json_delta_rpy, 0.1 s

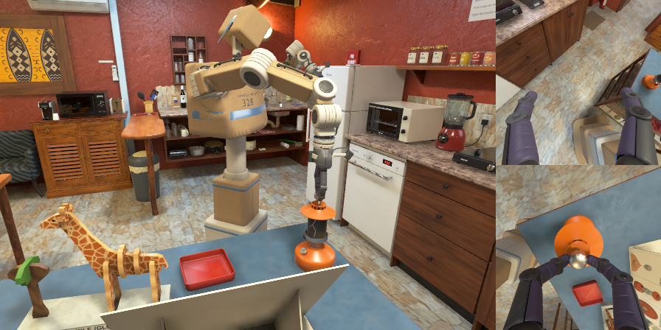R 505 -399 243, -1 0 -100, 40 -92 -1, 22, tips 0 -20 146, 0 19 146. L 364 330 472, 65 -20 -73, -10 -98 18, 126, tips 0 75 146, 0 -74 147. Base. Camera 679 -1240 614, -42 85 -32, 90 44 0

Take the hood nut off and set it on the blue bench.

{"right": {"position": {"x": -3.2, "y": -0.2, "z": 12.1}, "rotation": {"roll": -0.3, "pitch": -0.5, "yaw": -1.4}, "grip": 0.06}}
